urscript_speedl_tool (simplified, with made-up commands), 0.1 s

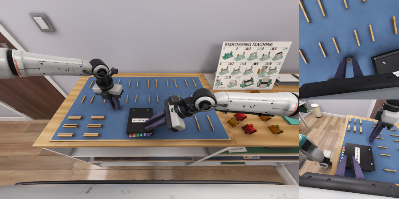R -5 436 209, -70 71 -1, -1 0 100, 20. L -198 481 345, 0 100 0, 99 0 -17, 21. Base. Head 0 50. Camera 1355, 0 77 64, 100 0 0

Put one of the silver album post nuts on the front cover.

right: speedl(in_tool([0.000, 0.000, 0.000, 0.00, 0.00, 0.00]), a=5)
right: rq_move(214)
left: speedl(in_tool([0.000, 0.000, -0.015, 0.00, 0.00, 0.00]), a=5)
left: rq_move(234)
set_base([0.000, 0.000, 0.00])
set_head([0.00, 0.00])
